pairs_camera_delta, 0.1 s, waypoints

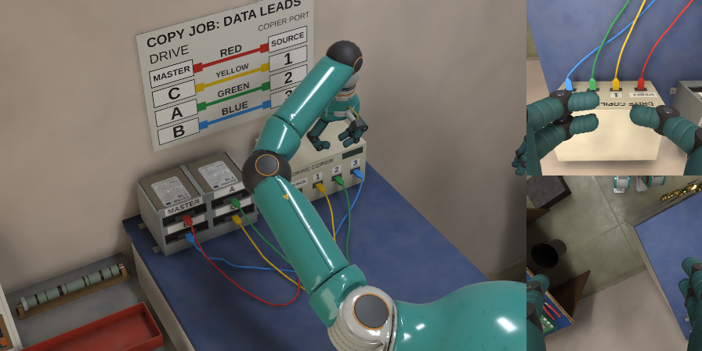R 551 -25 1536, 3 78 63, -100 5 -1, 126, tips 0 -75 146, 12 74 147, -12 74 147. L 157 -65 1804, -2 72 70, -91 27 -30, 26, tips 0 22 129, 12 -21 130, -12 -21 130. Base. Camera 1290, -4 -78 -63

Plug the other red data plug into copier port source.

done
